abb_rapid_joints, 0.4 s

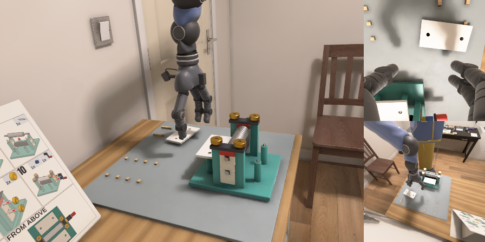R joints 105 32 -119 97 -68 10 -87, 803 -188 85, -1 1 -100, -48 -88 0, 99, tips 0 -61 176, 15 60 178, -15 60 178. Torso joints 717. Camera 778 612 429, 7 -92 -38, -100 -4 -8
MoveAbsJ [105.3,32.0,-118.6,97.2,-68.2,10.4,-87.4], vmax, fine, tool0;
g_MoveTo 98.7;
Set_thumb [0.0,-61.5,176.5];
Set_index [15.2,59.8,178.3];
Set_middle [-15.2,59.8,178.3];
Set_torso [716.5];

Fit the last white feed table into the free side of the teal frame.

MoveAbsJ [104.8,35.2,-121.4,93.2,-66.7,10.8,-91.7], vmax, fine, tool0;
g_MoveTo 98.1;
Set_index [15.2,59.4,178.3];
Set_middle [-15.2,59.4,178.3];
